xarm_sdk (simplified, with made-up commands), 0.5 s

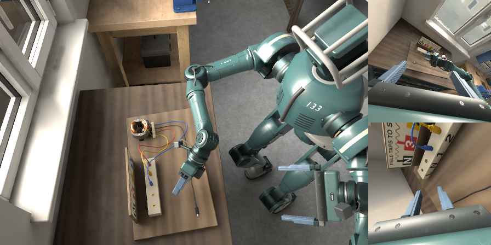R 604 23 99, 69 26 -67, -54 -42 -73, 39. L 401 249 361, 64 -59 -48, -42 -80 43, 110. Base. Camera 702 343 1062, -21 -49 -85, -88 47 -5
right.set_servo_cartesian([604.4, 22.8, 99.4, -132.8, -8.6, -61.5])
right.set_gripper_position(302)
left.set_servo_cartesian([401.5, 249.2, 361.4, 138.4, -49.8, 6.5])
left.set_gripper_position(850)
base.move(0.0, 0.0, 0.0)

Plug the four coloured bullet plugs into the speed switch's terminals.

right.set_servo_cartesian([583.2, 76.4, 88.4, -137.4, 35.2, -72.3])
left.set_servo_cartesian([401.6, 249.2, 361.3, 138.5, -49.8, 6.5])
